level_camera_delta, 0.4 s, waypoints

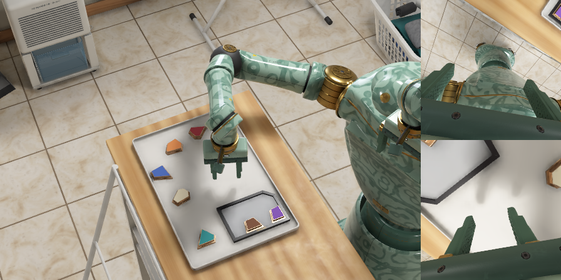R -14 1473 1094, 1 100 -1, -100 1 -3, 52. L 378 1230 932, 0 100 0, -65 0 76, 110. Camera 1530, -3 77 63, 100 4 0

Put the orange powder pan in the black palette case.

R382505601500512501500 L500500500
